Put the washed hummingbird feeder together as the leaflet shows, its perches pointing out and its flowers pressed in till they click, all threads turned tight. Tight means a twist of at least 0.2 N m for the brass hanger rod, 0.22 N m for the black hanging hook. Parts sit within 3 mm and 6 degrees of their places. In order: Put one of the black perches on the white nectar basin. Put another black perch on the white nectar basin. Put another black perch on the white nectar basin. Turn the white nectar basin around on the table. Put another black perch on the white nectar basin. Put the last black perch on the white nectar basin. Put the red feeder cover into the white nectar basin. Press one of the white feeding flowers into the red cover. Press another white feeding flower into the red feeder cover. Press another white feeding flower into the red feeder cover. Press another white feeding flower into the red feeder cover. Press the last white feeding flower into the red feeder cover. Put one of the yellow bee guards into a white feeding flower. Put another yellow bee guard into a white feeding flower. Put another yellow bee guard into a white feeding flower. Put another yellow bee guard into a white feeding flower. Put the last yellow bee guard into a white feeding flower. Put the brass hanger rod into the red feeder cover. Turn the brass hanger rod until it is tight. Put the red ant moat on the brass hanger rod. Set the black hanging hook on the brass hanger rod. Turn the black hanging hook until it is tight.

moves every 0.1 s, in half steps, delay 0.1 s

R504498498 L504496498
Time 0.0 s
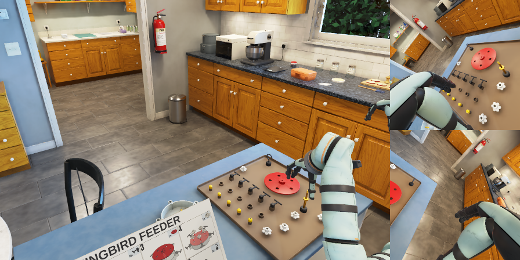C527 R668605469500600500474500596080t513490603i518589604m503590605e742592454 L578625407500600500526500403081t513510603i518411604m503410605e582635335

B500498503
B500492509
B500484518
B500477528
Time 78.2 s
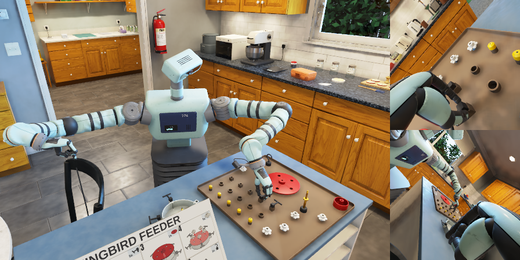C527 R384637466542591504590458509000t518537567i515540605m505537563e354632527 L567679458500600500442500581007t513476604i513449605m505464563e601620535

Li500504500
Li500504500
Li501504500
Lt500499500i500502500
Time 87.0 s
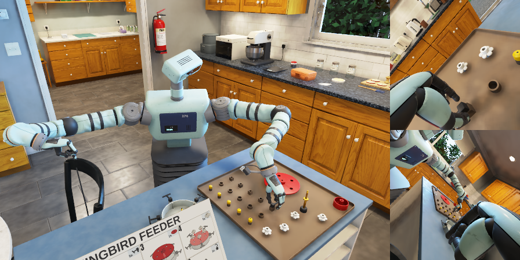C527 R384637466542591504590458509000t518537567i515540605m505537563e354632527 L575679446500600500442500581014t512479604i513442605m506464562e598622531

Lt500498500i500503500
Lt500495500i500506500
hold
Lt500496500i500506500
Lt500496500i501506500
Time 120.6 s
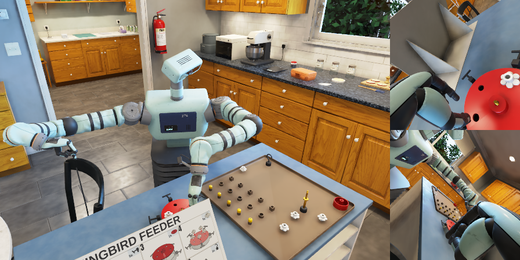C527 R384637466542591504590457509000t518537567i515540605m505537563e354632527 L504665429499600498507502600016t513480605i513441606m506463560e563620503

L603496492501480498500m500500502e547494520
L605496493501480498500
L606496492500480500500
L604496490500480500500
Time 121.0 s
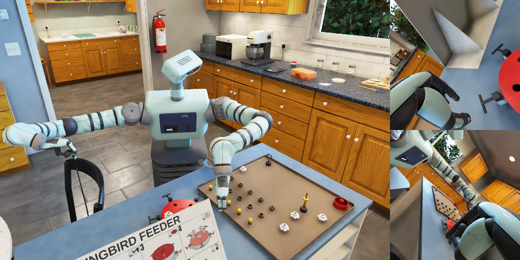C527 R384637466542590504590457509000t518537567i515540605m505537563e354633527 L527665427499600499492501600015t513480605i513442606m506463562e574619509

L603498492501480498500
L602498494501482498500
L603500492500480500500
L603504492500480500500
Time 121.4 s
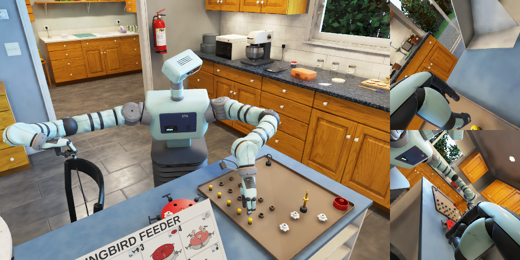C527 R384637466542591504590457509000t518537567i515540605m505537563e354633527 L550665424499600499477500597015t513480605i513442606m506463562e582620514

L603504492501480498500e513504510
L603510492501480498500e510506507
L598516493498482499500e508514503
L578528496498484499500
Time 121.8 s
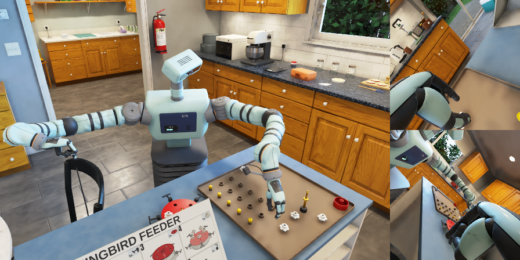C527 R384637466542591504590458509000t518537567i515540605m505537563e354632527 L572668422499600500463500593015t513480605i513442606m506463562e585622517

L554532498500486500500
L528522499
hold
hold
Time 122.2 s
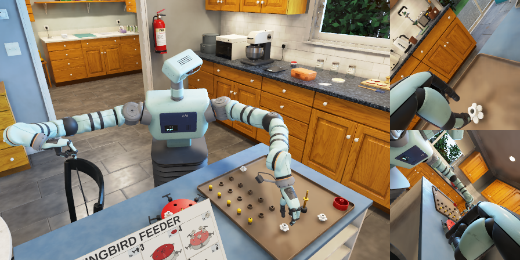C527 R384637466542591504590458509000t518537567i515540605m505537563e354632527 L580673421499600500458499591015t513480605i513442606m506463562e586625516

L499496504
L499500504
L499514504500500497500
L499528504
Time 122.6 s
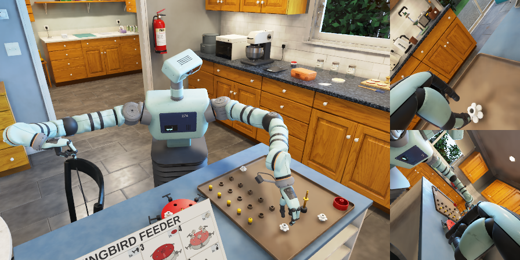C527 R384637466542591504590458509000t518537567i515540605m505537563e354632527 L580675422500600500458500591015t513480605i513442606m506463562e586625517

L499528504
L499524504
L500512503
hold
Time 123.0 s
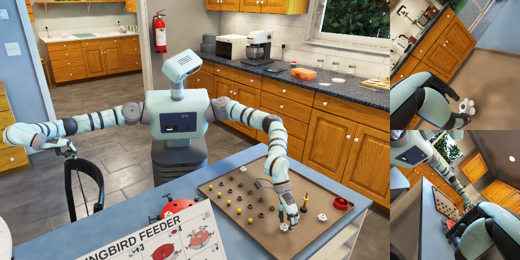C527 R384637466542591504590458509000t518537567i515540605m505537563e354632527 L580680422501600500458500591015t513480605i513442606m506463562e586628516

hold
Lt500497500i500505500
Lt500495500i500507500
Lt500495500i500507500
Lt500495500i501507500
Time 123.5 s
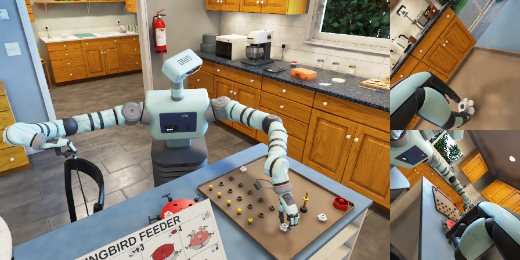C527 R384637466542591504590458509000t518537567i515540605m505537563e354632527 L580680422501600500458500591009t513476605i513447606m506463562e586628516

Lt500495500i501507500
Lt500497500i501506500
Lt500496499i501506498
Lt501492497i502509496m500500498
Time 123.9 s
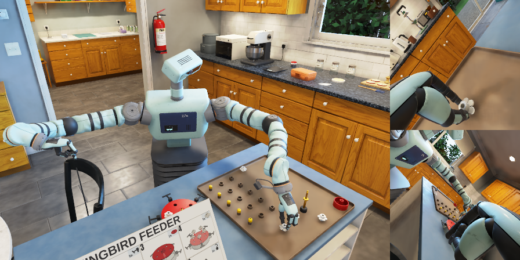C527 R384637466542591504590458509000t518537567i515540605m505537563e354632527 L580680422501600500458500591005t513475605i513451607m506463562e586628516

Lt501489496i502510495m500500497
Lt501487496i501511496
Lm500500497
Li502512496
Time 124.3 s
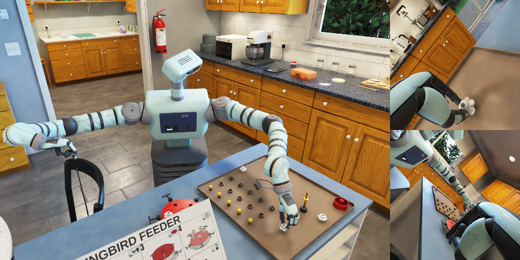C527 R384637466542591504590458509000t518537567i515540605m505537563e354632527 L580680422501600500458500591003t513474604i513452606m506463559e586628516

Lt501492498i501509497m500500497
L500494503t501494499i501506498
L498478503500504500500m500500498
L492460504500508500500
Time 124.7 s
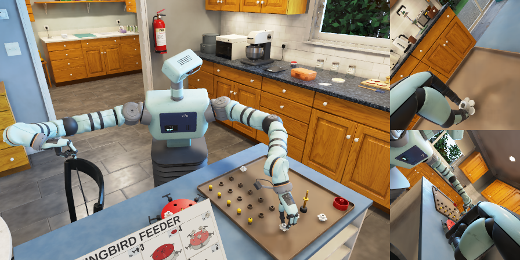C527 R384637466542591504590458509000t518537567i515540605m505537563e354632527 L579678422501600500459500591004t513474605i513452606m506463556e586627517

L473446510500516500500
L448440516500526500500
L429448522500530500500
L415458524499532502500t501491498i501508498e497480498
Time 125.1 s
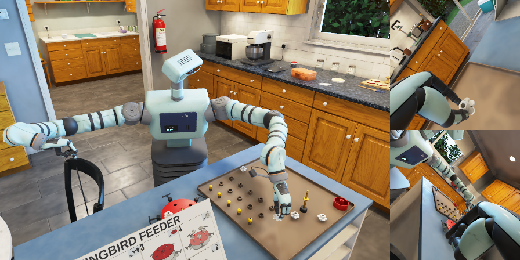C527 R384637466542591504590458509000t518537567i515540605m505537563e354632527 L569667424501600500475501597004t513474605i513452606m506463555e587622518

L408472524500532500500t501490497i501509497e492484497
L404480526502532501500t502490497i502511497m500500498
L404484526502532501500t502489497i502512496
L403488527500534503500t501488496i502513495
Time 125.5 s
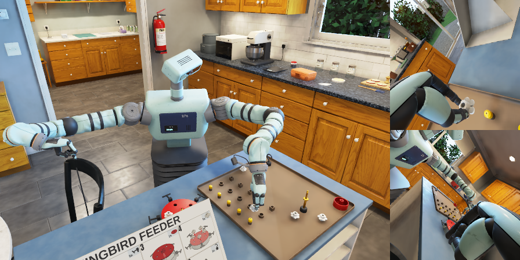C527 R384637466542591504590458509000t518537567i515540605m505537563e354632527 L548663429501600499499501600003t513473605i513452606m506463554e586619517

L403494527500534503500
L404496526502532501500t500491497i502510496m500499499
L404496526500532500500i501506498
L406498525500530500500t499503502i499497502m499501509
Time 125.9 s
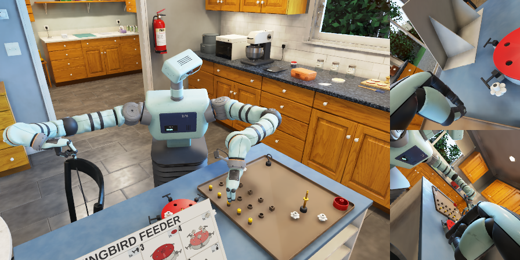C527 R384637466542591504590458509000t518537567i515540605m505537563e354632527 L526662434501600499524500597000t513468603i515459604m506462553e581620513

L442498517500520503500t499500502i499499502
L482496507t500498501
Lt500495500
L503498502500500500500t500497499i500502499
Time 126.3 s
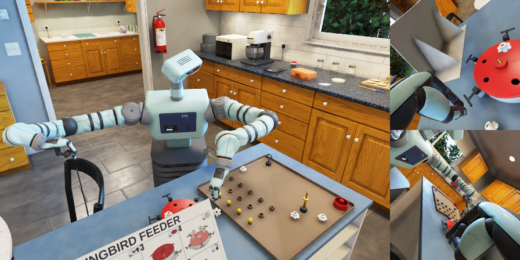C527 R384637466542591504590458509000t518537567i515540605m505537563e354632527 L518662436500600500533500594000t513468605i514458605m505464562e579620512

Lt501495498i501505498m500500499
L500496503t501495498m500500498
Lt500495499i500501500
Lt500494499i500501500
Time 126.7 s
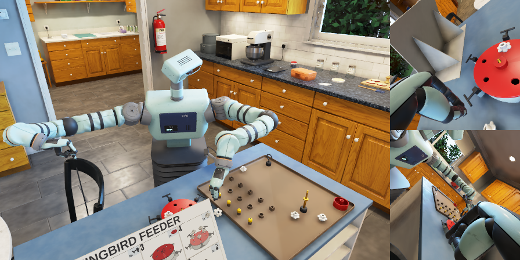C527 R384637466542591504590457509000t518537567i515540605m505537563e354632527 L518662436500600500533500594000t513469605i515460604m505463561e578620511

Lt500495499i500501500
Lt501494498i501503499m500500499
L505498504500508503500t501496498i501502499
L510498503501520506500t500502500i499495501m500500501
